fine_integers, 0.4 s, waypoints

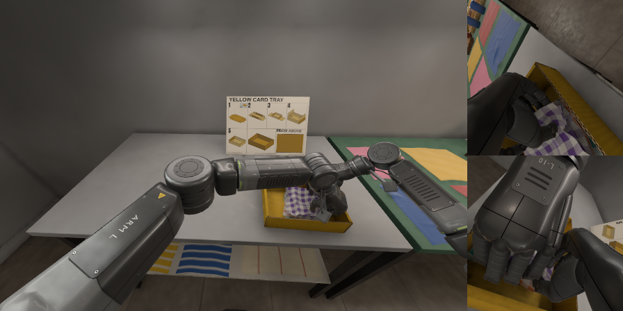R 494 -293 897, 2 14 -99, 16 98 14, 23, tips 15 28 124, 21 66 126, 4 66 125, -13 66 122, -27 68 109. L 427 -278 886, 28 9 -96, 17 98 14, 25, tips 15 -27 124, 21 -66 125, 4 -67 125, -13 -67 122, -27 -69 109. Base. Head 2 34. Camera 117 -1 1360, 79 3 -62, 4 -100 -1
49392,-29276,89684,2526,31111,2146,2335,1512,2755,12434,2085,6614,12554,396,6565,12518,-1284,6636,12169,-2749,6804,10927,42707,-27824,88617,2661,28538,1687,2524,1519,-2658,12393,2098,-6646,12508,404,-6719,12517,-1284,-6735,12159,-2742,-6948,10886,0,0,0,364,5944

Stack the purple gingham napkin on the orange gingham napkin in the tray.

49958,-28656,98075,757,31374,600,2369,1507,2701,12443,2104,6693,12508,393,6557,12521,-1282,6572,12166,-2708,6787,10959,42623,-28317,97733,789,29092,480,2551,1516,-2669,12393,2094,-6638,12509,397,-6779,12516,-1282,-6742,12156,-2743,-6948,10870,-2,0,-2,335,5944
